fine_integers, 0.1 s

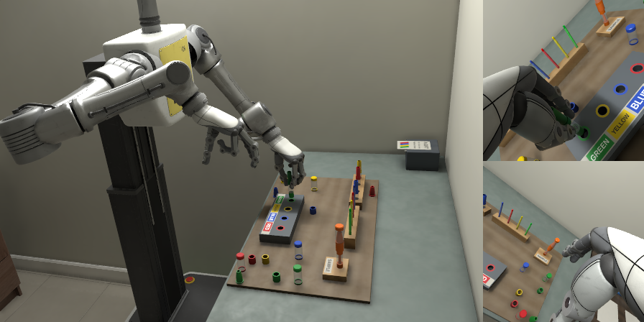R 409 -387 325, 0 0 -100, 100 0 0, 104, tips 9 -10 133, 26 112 135, 7 113 135, -11 43 71. L 488 -83 103, 2 -1 -100, -94 34 -2, 7, tips 16 -37 134, 26 -61 136, 6 -60 135, -11 -46 60. Camera 770 -1354 793, -29 86 -42, 95 28 -10
40869,-38698,32493,-22180,-22200,8,10370,875,-1005,13303,2584,11216,13495,654,11266,13535,-1115,4340,7126,48784,-8303,10350,-17985,25566,-291,718,1638,-3747,13425,2583,-6141,13569,618,-6031,13479,-1085,-4634,6010

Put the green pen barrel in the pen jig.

40844,-38703,32495,-22196,-22208,11,10370,877,-993,13308,2591,11222,13493,654,11266,13535,-1182,4369,7192,48698,-8335,10262,-17982,25570,-288,0,1438,-4647,13125,2409,-5548,13336,614,-5765,13369,-1080,-4569,6007
